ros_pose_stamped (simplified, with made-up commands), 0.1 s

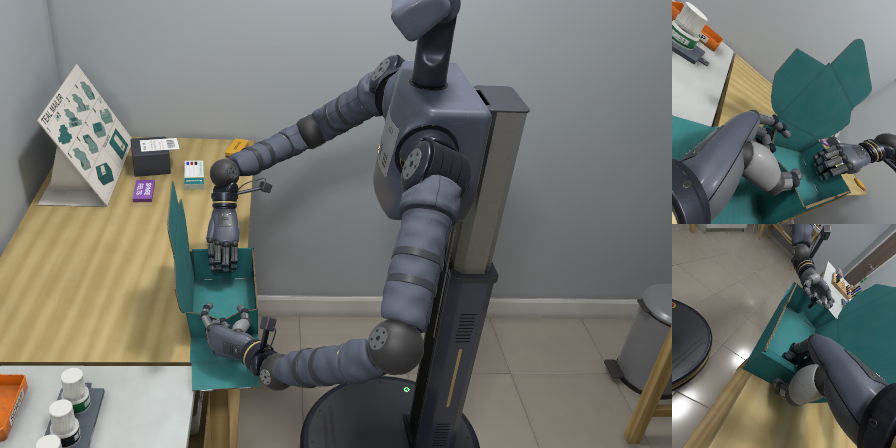R 460 -83 843, 0 0 -100, -1 100 0, 18, tips 16 36 123, 21 68 125, 4 70 125, -12 75 121, -28 90 109. L 466 141 876, 5 -100 -8, -100 -5 1, 33, tips 18 -12 123, 26 -78 125, 5 -44 75, -10 -40 66, -21 -39 60. Base. Camera 396 1326 1880, -11 -83 -54, -99 9 7
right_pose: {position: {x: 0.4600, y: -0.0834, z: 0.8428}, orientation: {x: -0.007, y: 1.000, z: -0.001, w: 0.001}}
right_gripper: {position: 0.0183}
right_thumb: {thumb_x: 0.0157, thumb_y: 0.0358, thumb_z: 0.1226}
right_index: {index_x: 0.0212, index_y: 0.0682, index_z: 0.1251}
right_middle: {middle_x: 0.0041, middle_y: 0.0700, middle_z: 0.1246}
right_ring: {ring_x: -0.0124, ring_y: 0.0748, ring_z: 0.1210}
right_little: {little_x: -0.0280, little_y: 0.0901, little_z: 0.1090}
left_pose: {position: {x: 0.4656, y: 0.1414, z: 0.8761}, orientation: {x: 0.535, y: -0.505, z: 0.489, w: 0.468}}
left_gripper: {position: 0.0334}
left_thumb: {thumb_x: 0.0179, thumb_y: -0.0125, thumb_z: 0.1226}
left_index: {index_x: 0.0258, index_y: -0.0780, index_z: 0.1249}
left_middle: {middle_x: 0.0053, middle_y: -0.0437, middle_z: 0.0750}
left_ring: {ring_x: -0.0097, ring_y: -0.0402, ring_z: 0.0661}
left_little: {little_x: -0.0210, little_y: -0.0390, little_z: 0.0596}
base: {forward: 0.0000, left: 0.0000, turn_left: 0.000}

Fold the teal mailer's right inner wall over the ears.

right_pose: {position: {x: 0.4604, y: -0.0821, z: 0.8432}, orientation: {x: -0.007, y: 1.000, z: -0.001, w: -0.001}}
right_gripper: {position: 0.0001}
right_thumb: {thumb_x: 0.0167, thumb_y: 0.0484, thumb_z: 0.1181}
right_index: {index_x: 0.0206, index_y: 0.0612, index_z: 0.1231}
right_middle: {middle_x: 0.0041, middle_y: 0.0670, middle_z: 0.1235}
right_ring: {ring_x: -0.0124, ring_y: 0.0737, ring_z: 0.1210}
right_little: {little_x: -0.0279, little_y: 0.0902, little_z: 0.1090}
left_pose: {position: {x: 0.4619, y: 0.1440, z: 0.8531}, orientation: {x: 0.539, y: -0.515, z: 0.485, w: 0.458}}
left_gripper: {position: 0.0307}
left_thumb: {thumb_x: -0.0020, thumb_y: -0.0153, thumb_z: 0.1200}
left_index: {index_x: 0.0258, index_y: -0.0782, index_z: 0.1249}
left_middle: {middle_x: 0.0053, middle_y: -0.0438, middle_z: 0.0751}
left_ring: {ring_x: -0.0098, ring_y: -0.0403, ring_z: 0.0657}
left_little: {little_x: -0.0212, little_y: -0.0394, little_z: 0.0591}
